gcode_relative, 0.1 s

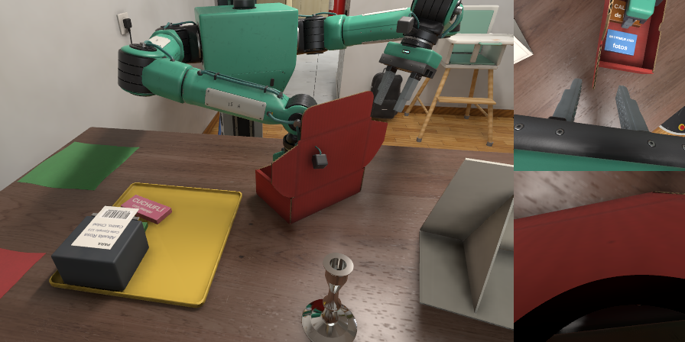R 648 -8 18, 0 0 -100, 32 -95 0, 54. L 640 206 226, 13 -39 -91, -95 -32 0, 44. Base. Camera 1264 -242 504, -82 18 -54, 23 97 -2

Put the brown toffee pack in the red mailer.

T1 G91 G1 X-0.1 Y-0.4 Z0.1 A0.0 B0.0 C0.0 S48.9
